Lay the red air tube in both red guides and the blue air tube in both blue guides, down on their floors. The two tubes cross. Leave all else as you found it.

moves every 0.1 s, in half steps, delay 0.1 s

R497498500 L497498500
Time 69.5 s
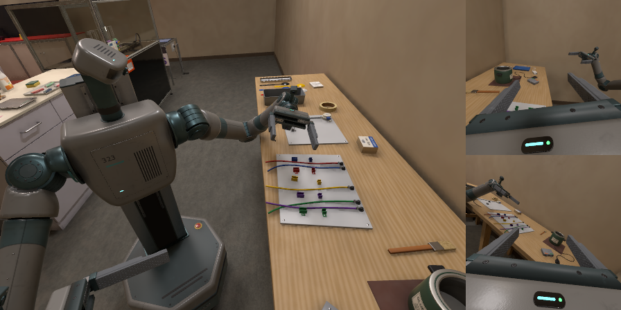C535 R470592291590507542542472414128e359653280 L542597396490507401404473508128e507650508

R497496500 L498496501
R497490500e500492500 L498488501e502490499
R497480502e500482500 L497480502e500480500
R497470502e501472502 L496470501e500470500
R497460502e501464502 L496460501e500462500
R497452500e500454500 L497450500e502452499
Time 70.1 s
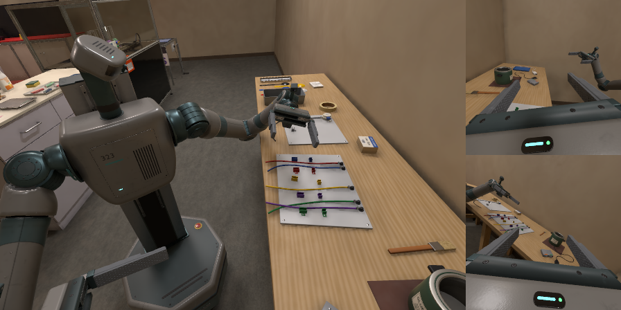C535 R470588292590507542542472414128e359649280 L542593396490507401404472508128e507646508

R497442500e502446499 L497442500e504444499
R497434500e504440495 L498434501e507440500
R497436502e504442495 L497436502e507442500
R497446502e502448499 L497444502e503448500
R496450501e500452500 L496450501e500450500
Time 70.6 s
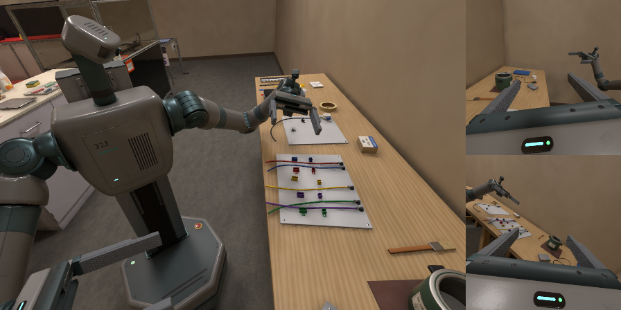C535 R470575292590507542542472414128e359636279 L542581396490507401404473508128e508633508

R497450500e500452500 L497450500e502450499
R497450500e500452500 L497450500e502452499
R498450501e500452500 L497448500e502450499
R496450501e501452502 L496450501e500450500
R496448501e501450502 L496446501e502448499
